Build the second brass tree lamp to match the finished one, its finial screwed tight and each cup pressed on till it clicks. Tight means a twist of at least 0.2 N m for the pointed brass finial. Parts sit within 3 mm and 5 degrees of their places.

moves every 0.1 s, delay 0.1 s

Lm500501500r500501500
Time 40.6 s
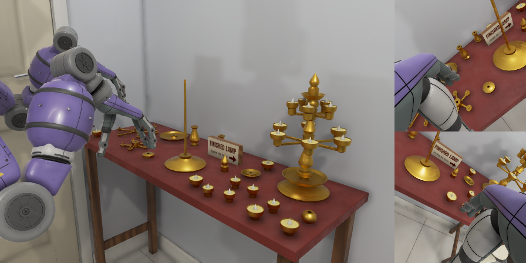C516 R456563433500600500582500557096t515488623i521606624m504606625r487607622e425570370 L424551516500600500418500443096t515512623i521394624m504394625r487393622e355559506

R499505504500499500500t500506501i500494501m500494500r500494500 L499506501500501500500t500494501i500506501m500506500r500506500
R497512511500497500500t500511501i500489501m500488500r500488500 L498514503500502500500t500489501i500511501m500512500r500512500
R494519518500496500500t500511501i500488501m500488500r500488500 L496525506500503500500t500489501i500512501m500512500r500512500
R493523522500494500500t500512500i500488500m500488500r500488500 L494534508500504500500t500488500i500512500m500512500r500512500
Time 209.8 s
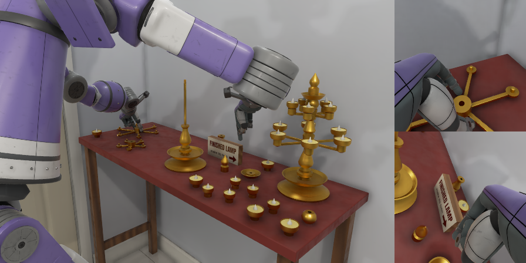C516 R534575493500600500494500600000t521544580i518548625m506544574r490540566e529517396 L432600605533589531567501426026t515482625i515424625m506456575r490460566e396537508

L500501500
hold
L500500500
Lt500497500i500502500
Lt500495500i500505500
Lt500495500
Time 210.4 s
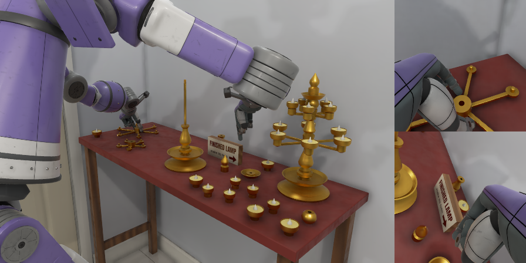C516 R534575493500600500494500600000t521544580i518548625m506544574r490540566e529517396 L432600605533589531567501426026t515481625i515425625m506456575r490460566e396537508

Lt500495500i500505500
Lt500495500i500505500
Lt500495500
Lt500495500i500505500
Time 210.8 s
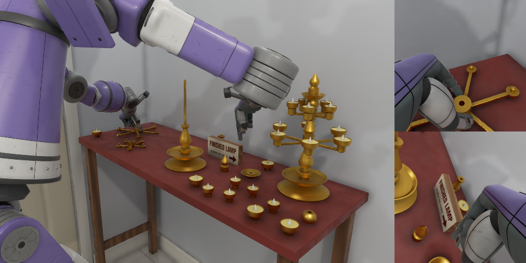C516 R534575493500600500494500600000t521544580i518548625m506544574r490540566e529517396 L432600605533589531567501426017t515475625i516430625m506456574r490460566e396537508

Lt500495500i499500500
Lt500496499i500504499
Lt501489497i501511497m500500497r500500498
Lt501483494i502518494r500500497
Lt501482494i502519494m500500497
Lt501481494m500500497r500500497
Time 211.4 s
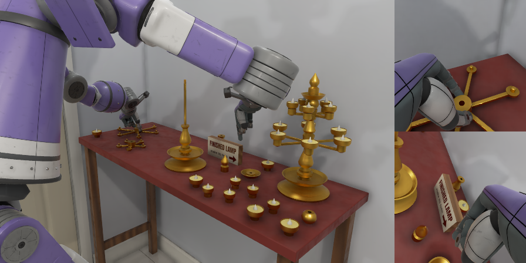C516 R534575493500600500494500600000t521544580i518548625m506544574r490540566e529517396 L432600605533589531567501426011t515471624i515433625m506456572r490460564e396537508

Li503518495m500500497r500500497
Lm500500497
Lm500500497r500500497
hold
Lm500500497r500499497
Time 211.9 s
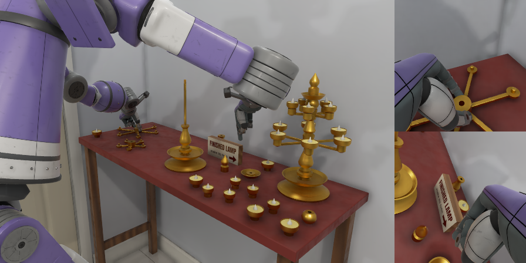C516 R534575493500600500494500600000t521544580i518548625m506544574r490540566e529517396 L432600605533589531567501426011t515471624i515434625m506456568r490460560e396537508

hold
L500497500m500500497r500499498
L500493500
L500487501
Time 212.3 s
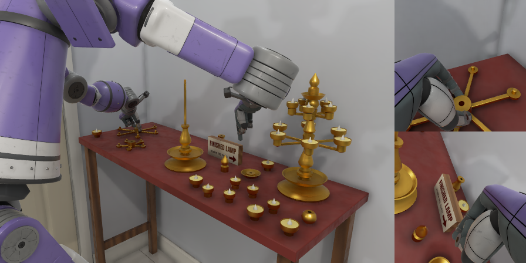C516 R534575493500600500494500600000t521544580i518548625m506544574r490540566e529517396 L432600604533589531567501426011t514471624i515434625m506456564r490459557e396538508

L500484501500500500500m500499499r500499499
L500488500
hold
L500497500
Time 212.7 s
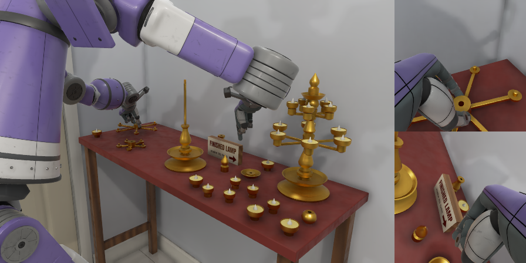C516 R534575493500600500494500600000t521544580i518548625m506544574r490540566e529517396 L432596605533589531567501426012t513471624i515434625m506455563r490458556e395539507

L500498500
L501497499
L505491492500503500500t505482494r500499500
L509483484500508500500e485514489
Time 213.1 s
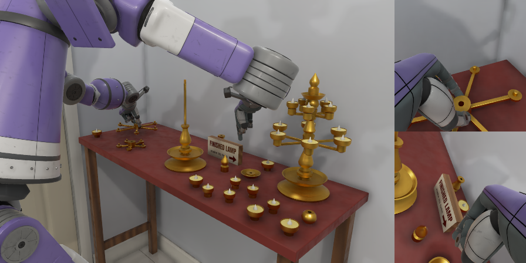C516 R534575493500600500494500600000t521544580i518548625m506544574r490540566e529517396 L433595604533589531567501426012t513471624i515433625m506455563r490457556e395539507

L513474475500512500500e476517487
L517467469500515500500e476516486
L521464464500517500500e479513487
L522463463500518500500e483509490
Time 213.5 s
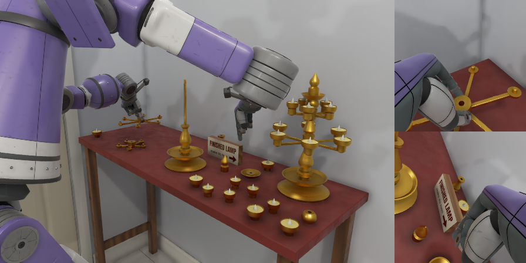C516 R534575493500600500494500600000t521544580i518548625m506544574r490540566e529517396 L439584593538589525552501415011t515471624i515433625m506455563r490457556e387545502

L521464464500518500500e486506494
L521463464500518500500e489503497
L522463465499517500500e493500500
L522463464499518500500
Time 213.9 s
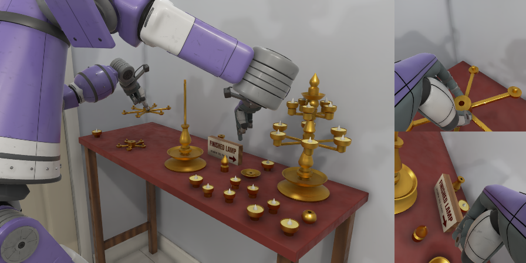C516 R534575493500600500494500600000t521544580i518548625m506544574r490540566e529517396 L448568577543589515529502404011t515471624i515433625m506455563r490457556e380549498

L522464463500518500500
L522464463500518500500
L523464463499518500500t502482495i503519494
L524464463499518500500
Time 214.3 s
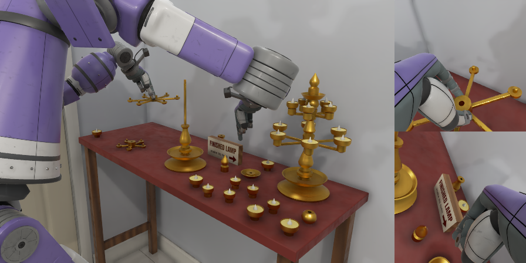C516 R534575493500600500494500600000t521544580i518548625m506544574r490540566e529517396 L458554561545589503503502400011t515471624i515433625m506455563r490457556e380548499

L524464463500518499500e508489514
L523465462500518499500e509487516
L523465462499518500500e516488513
L524466461499518500500e523488510
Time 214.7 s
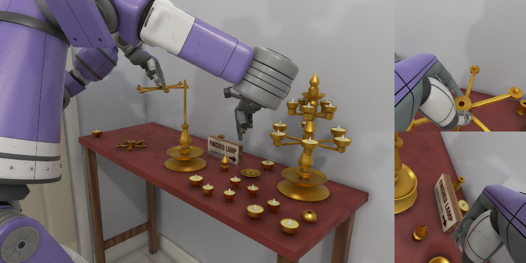C516 R534575493500600500494500600000t521544580i518548625m506544574r490540566e529517396 L468539544544589491477502403011t515471624i515434625m506455563r490457556e384544504

L524468462499517500500e523486510
L525469460500518500500e520481515
L525474460500518500500e515478519
L525480459499517500500e514478517
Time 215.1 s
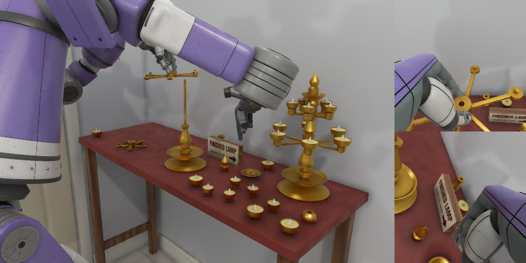C516 R534575493500600500494500600000t521544580i518548625m506544574r490540566e529517396 L478526527540589480453502412011t515471624i515434625m506455563r490457556e393538509

L525488461499516500500e511481513
L523496465499515499500e507484511
L515503477499511499500e501490508
L506506490e497496504
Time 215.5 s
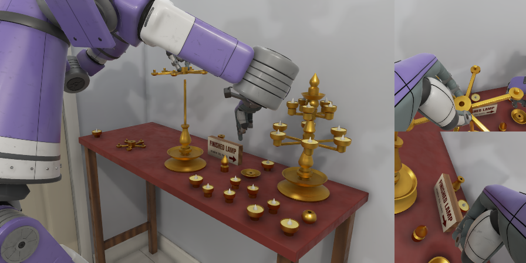C516 R534575493500600500494500600000t521544580i518548625m506544574r490540566e529517396 L488523511534589471434501425011t515471624i515434625m506455563r490457556e398530515

L502503497500501500500e497499502
Le499500501
hold
hold
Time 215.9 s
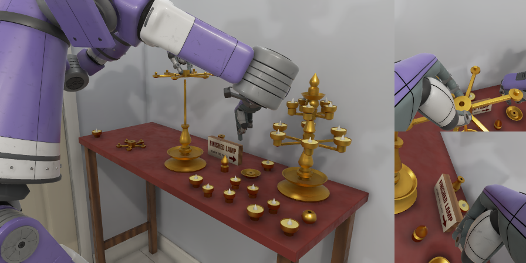C516 R534575493500600500494500600000t521544580i518548625m506544574r490540566e529517396 L489525509534589470432501426011t515471624i515434625m506455563r490457556e397529516

L500502501501500501500
L500504501502500502500
L500507501502500501500
L499509500
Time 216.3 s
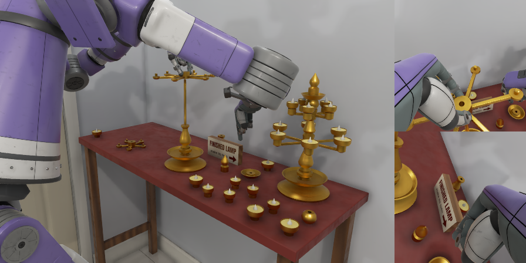C516 R534575493500600500494500600000t521544580i518548625m506544574r490540566e529517396 L489526509532590472432501426011t515471624i515434625m506455563r490457556e397529516

L499512500
L500516500
L500524500
L500533500
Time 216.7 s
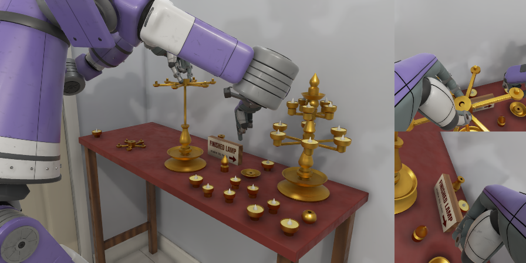C516 R534575493500600500494500600000t521544580i518548625m506544574r490540566e529517396 L489533509532591472432502426012t515471624i515434625m506455563r490457556e395532514

L500539500
L499541500
L499542500e485513490
L500539500
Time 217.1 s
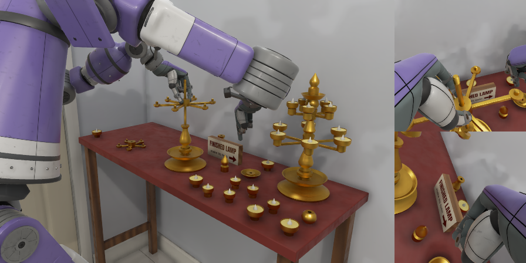C516 R534575493500600500494500600000t521544580i518548625m506544574r490540566e529517396 L489550509532591472432501427012t515471624i515434625m506455563r490457556e389539509

L500529500
L499520500
L499514500
L500510500
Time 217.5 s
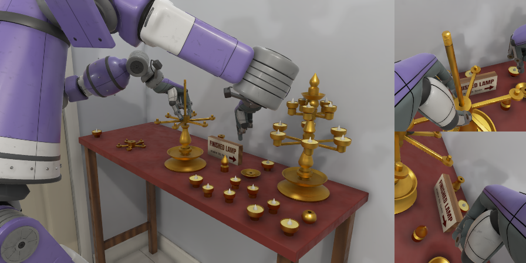C516 R534575493500600500494500600000t521544580i518548625m506544574r490540566e529517396 L489564509532591472432502426012t515471624i515434625m506455563r490457556e384543505

L500505500
hold
hold
R499498504500504501500 L500502500t501491498i501509498
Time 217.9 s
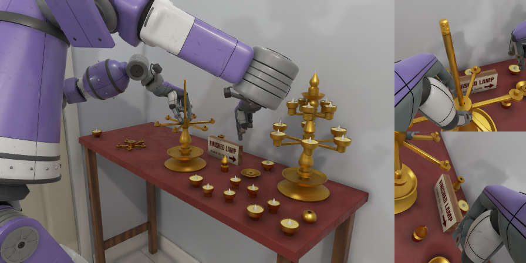C516 R534575493500600500494500600000t521544580i518548625m506544574r490540566e529517396 L489565509533590472432502426012t515471624i515434625m506455563r490457556e384544504

R498494509500508503500 Lt499500500i499500500
R497491515501512504500 Lt500501500i500499500
R496490518501515505500 Lt500502500i500498500
R496489520501516506500 Lt500502500i501498500
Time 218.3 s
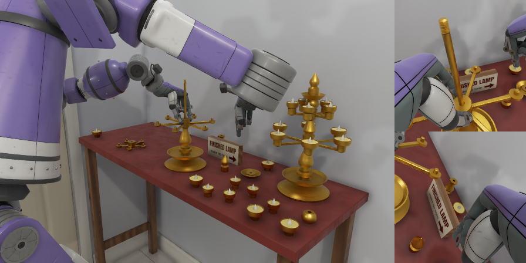C516 R533573497496600501508500600000t521544580i518548625m506544574r490540566e529518398 L489565509532590472432502426014t515473625i515432626m506455563r490457556e384544504

R495490522501517506500 L499499500t500503500i500498500
R495493522502517506500 L498490501t500510500i500492500m500501504r500502504
R495494522503517506500 L495480505t500508500i500494500m500500506r500503506
R494496522503517505500 L485476515i500496500m500500506r500503507
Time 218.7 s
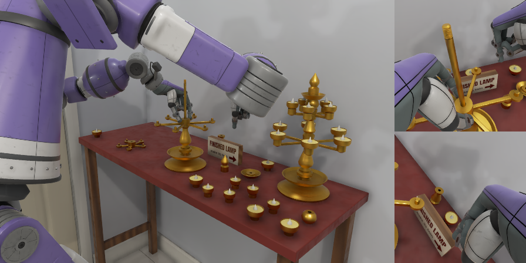C516 R531569506487599505532499595000t521544580i518548625m506544574r490540566e527522405 L489562510532590472432502426022t515479625i515427626m506456565r490458558e384543505

R494497523503517505500 L473479525500500501500m500500506r500501506
R493500523503517505500 L464487531502500503500m500501505r500500504e469485517
R493502522504517505500 L460497531505499505500m500501504e465485514
R494504522504517504500 L458505531506498506500r500500501
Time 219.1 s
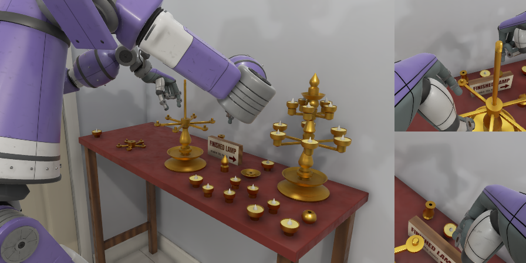C516 R528568517481597514555499583000t521544580i518548625m506544574r490540566e523527413 L476555521530592475433502426027t515482625i515425626m506456572r490460565e376538511

R494505522504517504500e487512519 L459513529506498507500r500500501
R494507522505517504500e486512519 L460520528506498508500m500500501
R494509521505517503500 L462522528506498507500
R494511519505517503500 L462525527506498507500
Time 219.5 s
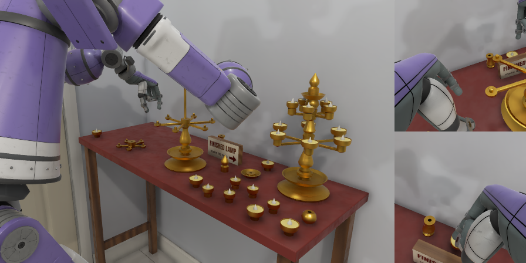C516 R525571527480595525575498566000t521544580i518548625m506544574r490540566e518533421 L458561533521597484435502424026t515482625i515425626m506457574r490460566e360534513

R493512519506517503500 L462527527507498507500
R494512517505516502500 L464527525506498507500
R495511515505514502500 L464528526506498508500
R496508511504510501500 L466525524506498507500
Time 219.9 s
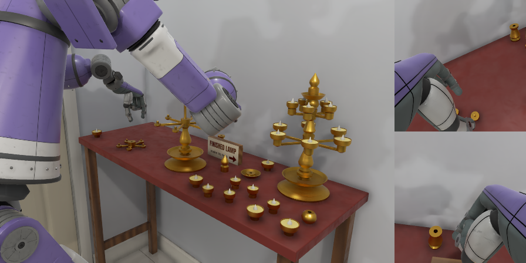C516 R523575535483591537589498546000t521544580i518548625m506544574r490540566e509539429 L441573545511599494437502423026t515482625i515425626m506457574r490460566e348531510

R497506506502506500500 L469522522505498506500
R499503503501503500500 L475517517504498505500
L483511512503499504500
L492505506
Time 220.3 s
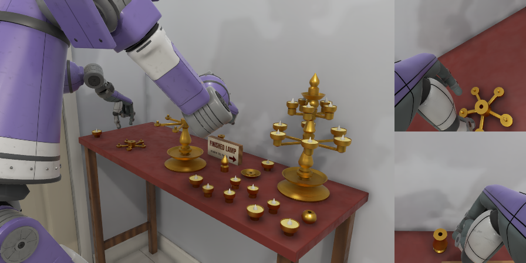C516 R522577538485590541592497539000t521544580i518548625m506544574r490540566e504541432 L429582554502600501439502421026t515482625i515425626m506457574r490460566e342529509

hold
L500500500
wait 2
Rt499500508i498509502
Rt498491529i497527504
Rt495467543i497545502
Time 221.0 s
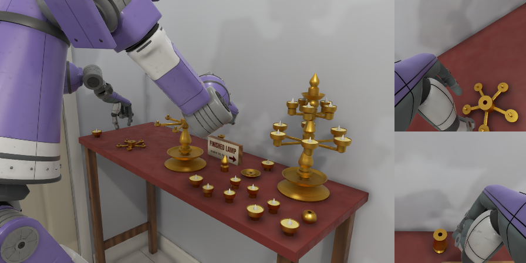C516 R522577538485590541592497539000t521544582i517549625m506544574r490540566e504541432 L428583555501600502439502421026t515482625i515425626m506457574r490460566e341529508

Rt495449534i499545499
Rt496454516i500537495
Rt498471500
hold
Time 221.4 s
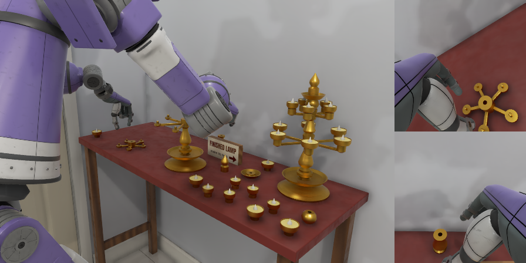C516 R522577538485590541592497539055t516499625i515595627m506544574r490540566e504541432 L428583555501600502439502421026t515482625i515425626m506457574r490460566e341529508

hold
hold
Rt500507501i500497501
R500501501t500513502i500492502
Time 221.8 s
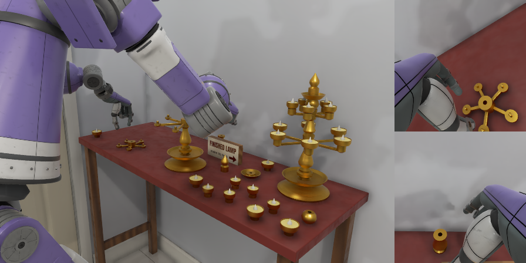C516 R522577538485590541592497539071t515488623i515606624m506544574r490540566e504541432 L428583555501600502439502421026t515482625i515425626m506457574r490460566e341529508

R500501503t500516501i500489502
R500501504t500512500i500488501
R500502505t500510500i500489500
R501503506t500511500i500490500
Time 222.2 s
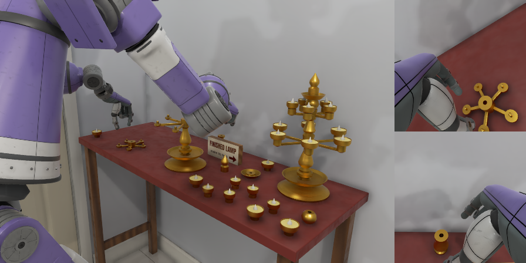C516 R522578539485590541592497539048t515505624i515592626m506544574r490540566e504541433 L428583555501600502439502421026t515482625i515425626m506457574r490460566e341529508

Ri500490500
Ri500490500
R500500500t500503500i500496500
Rt500502500i500495500
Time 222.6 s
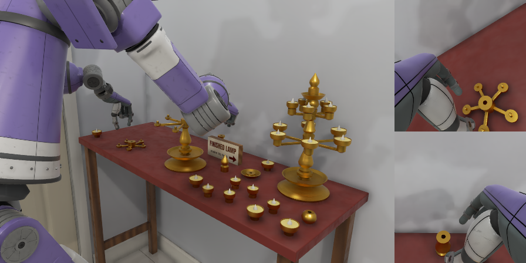C516 R522579540485590541592497539032t515515625i515580626m506544574r490540566e503541435 L428583555501600502439502421026t515482625i515425626m506457574r490460566e341529508

Rt500502500
Rt501507499i501490499m500500499r500500499
Rt500501500i500499500m500499500r501500500e503497500
Rm500500501e511491500
Rm500500501e518485500
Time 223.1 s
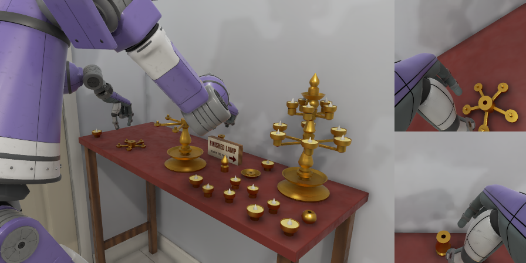C516 R522579540485590541592497539023t515520624i516573625m506544574r490540566e504540435 L428582555501600502439502421026t515482625i515425626m506457574r490460566e341529508

Re520482501
Rr499500500e520480502
Re518479503
Re517479504
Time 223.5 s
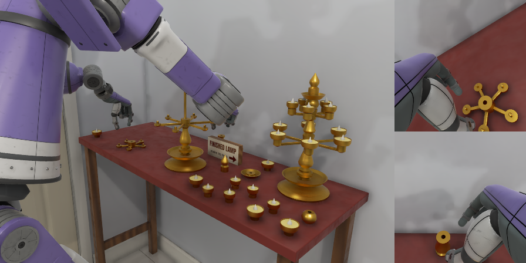C516 R522579540486590541592497539028t515517625i515576626m506544575r491540566e512533435 L428583555501600502439502421026t515482625i515425626m506457574r490460566e341529508

Re516478505
Re513478506
Re510481506
hold
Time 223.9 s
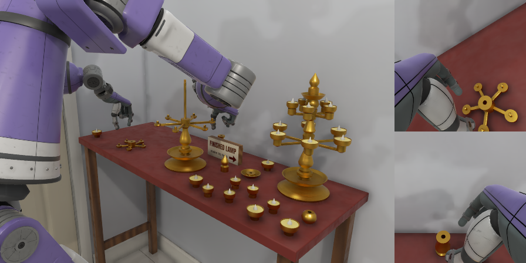C516 R522579540486590541592497539028t515517625i515576626m506544575r490540566e518524437 L428582555501600502439502421026t515482625i515425626m506457574r490460566e341529508

hold
hold
hold
hold
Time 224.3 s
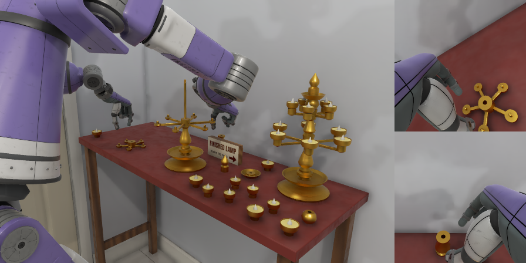C516 R522579540485590541592497539028t515517625i515576626m506544575r490540566e520522438 L428583555501600502439502421026t515482625i515425626m506457574r490460566e341529508

R501506507
R502513514
R502518519
R502520519
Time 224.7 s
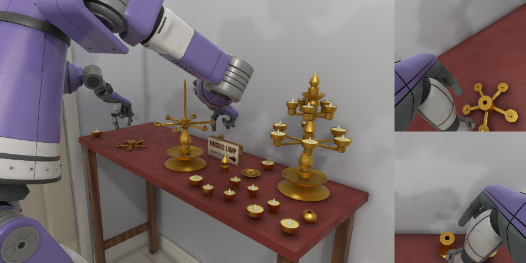C516 R523582544485590541592498539028t515517625i515576626m506544575r490540566e517523440 L428582555501600502439502421026t515482625i515425626m506457574r490460566e341529508

R501521514
R501521507500501500500
R502518502
R502514501
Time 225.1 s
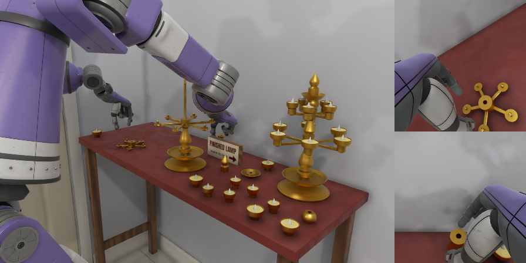C516 R523591549486590541592497538026t515517625i515574626m506543575r490540566e510526447 L427582555501600502439502421026t515482625i515425626m506457574r490460566e341529508

R502508501i500503499
R502503500i500504499
Ri500505499
Ri499506500
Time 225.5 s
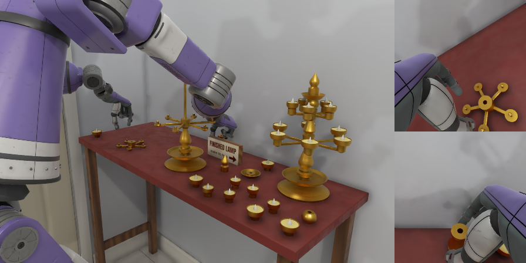C516 R522594549486590542592497538026t515517625i515573625m506543575r490540566e508527448 L427582555501600502439502421026t515482625i515425626m506457574r490460566e341529508

Rt500504500i499500501
Rt500506500i500497501
Ri500496500
Rt500505500i500494500
Rt500505500i500494500
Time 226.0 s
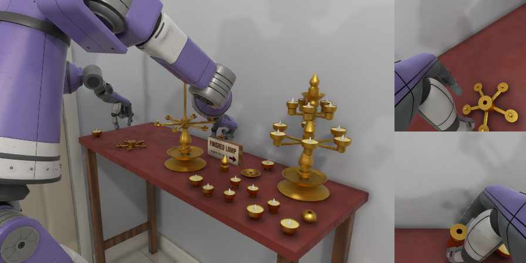C516 R523594549486590541592497538020t515522625i515571626m506543575r490540566e508527448 L428583555501600502439502421026t515482625i515425626m506457574r490460566e341529508

Rt500505500
Rt500505500i500494500
Rt500505500i500494500
Rt500505500i501494500
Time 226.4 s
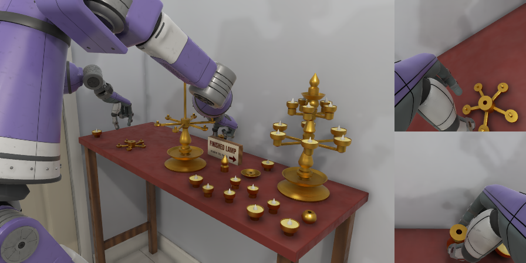C516 R523594549485590541592497538012t515527625i515565626m506543575r490540566e508527448 L428583555501600502439502421026t515482625i515425626m506457574r490460566e341529508

Rt500505500i500499500
Rt500503499i501495499
Rt500508498i501490497m500500498r500500498
Rt501512496i502484495m500500497r500500497
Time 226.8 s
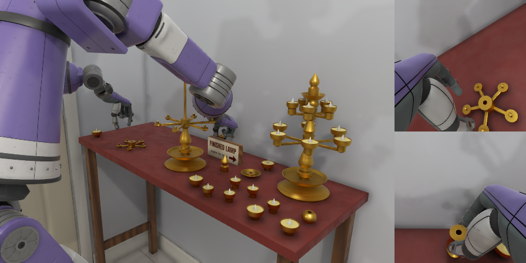C516 R523594549485590541592498538008t515530625i515563626m506544575r490540566e508527448 L428583555501600502439502421026t515482625i515425626m506457574r490460566e341529508

Rt501513496m500500497
Rt502514496i503484495m500500497r500500497
Rm500500497r500500497
Rm500500497
